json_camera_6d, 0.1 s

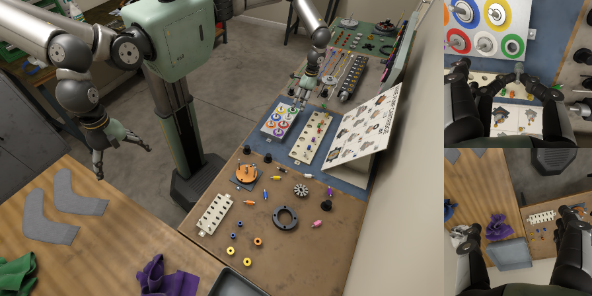R -291 31 662, 6 62 79, 68 -60 42, 126, tips 0 -75 145, 23 74 147, 0 74 147, -23 74 147. L 423 -252 1177, 3 66 75, 55 -64 54, 4, tips 0 12 145, 23 -82 143, 0 -10 146, -23 -80 144. Base. Camera 1789, -6 -62 -78
{"right": {"position": [-0.291, 0.031, 0.662], "rotation": [-0.727, -0.512, 0.456, 0.684, -0.598, 0.419], "gripper": 0.126, "thumb": [0.000, -0.075, 0.145], "index": [0.023, 0.074, 0.147], "middle": [0.000, 0.074, 0.147], "ring": [-0.023, 0.074, 0.147]}, "left": {"position": [0.423, -0.252, 1.177], "rotation": [-0.837, -0.396, 0.378, 0.546, -0.641, 0.539], "gripper": 0.004, "thumb": [0.000, 0.012, 0.145], "index": [0.023, -0.082, 0.143], "middle": [0.000, -0.010, 0.146], "ring": [-0.023, -0.080, 0.144]}, "base": [0.000, 0.000, 0.000]}

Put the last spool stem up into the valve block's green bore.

{"right": {"position": [-0.290, 0.032, 0.662], "rotation": [-0.727, -0.512, 0.457, 0.684, -0.598, 0.419], "gripper": 0.126, "thumb": [0.000, -0.075, 0.145], "index": [0.023, 0.074, 0.147], "middle": [0.000, 0.074, 0.147], "ring": [-0.023, 0.074, 0.147]}, "left": {"position": [0.392, -0.254, 1.179], "rotation": [-0.837, -0.401, 0.372, 0.546, -0.637, 0.544], "gripper": 0.000, "thumb": [0.000, 0.004, 0.142], "index": [0.023, -0.078, 0.145], "middle": [0.000, 0.001, 0.142], "ring": [-0.023, -0.077, 0.145]}, "base": [0.000, 0.000, 0.000]}
